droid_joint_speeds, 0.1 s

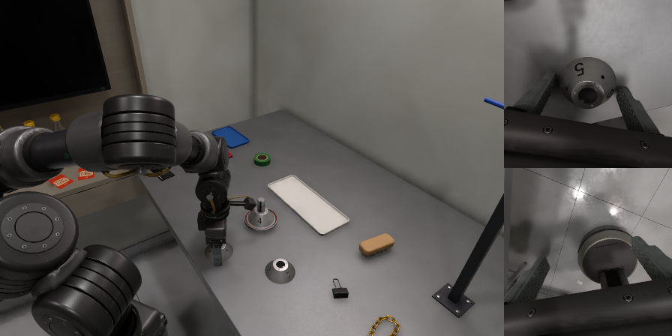R joints 130 -16 -127 76 -49 48 -172, 524 68 184, 0 0 -100, 0 -100 0, 110. L joints 113 -1 125 115 50 8 6, 426 465 14, 0 0 -100, 43 -91 0, 82. Torso joints 607. Camera 745 -49 674, -33 76 -56, 92 40 0

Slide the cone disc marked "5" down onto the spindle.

[-0.01, -0.02, -0.02, -0.04, 0.00, 0.03, -0.02, 0.00, -0.05, 0.01, 0.01, -0.05, 0.00, -0.02, 0.03, 0.26, -0.001]
